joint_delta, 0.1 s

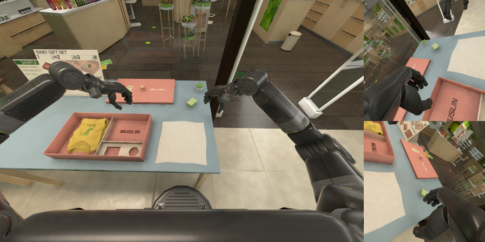R joints 51 41 -43 107 59 -76 8, 494 -154 178, 1 0 -100, 77 63 1, 69, tips 15 7 124, 21 90 125, 4 91 125, -12 91 122, -27 83 109. L joints 66 65 -60 106 83 -63 -2, 477 268 208, 0 0 -100, -77 64 0, 32, tips 15 -24 124, 21 -70 125, 4 -71 125, -12 -71 122, -28 -73 109. Torso joints 330. Base. Head 0 52. Camera 74 0 615, 60 0 -80, 0 -100 0

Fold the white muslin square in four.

R497496495473533517433476t500514500i500488500m500488500r500488500l500490500 L491481494544483501517501t500500500i500499500m500500500r500500500l500500500 B500500500
